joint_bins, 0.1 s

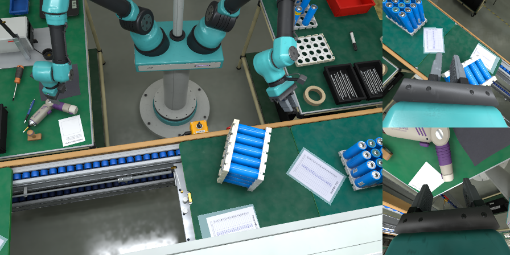R joints 36 16 123 -31 32 99, 363 -589 905, 1 0 -100, -94 35 -1, 66. L joints -5 15 91 103 -45 76, 653 353 1216, 68 48 -55, 58 -82 1, 20. Camera 1180 -141 2257, -41 10 -91, 10 99 7

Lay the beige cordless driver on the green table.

done
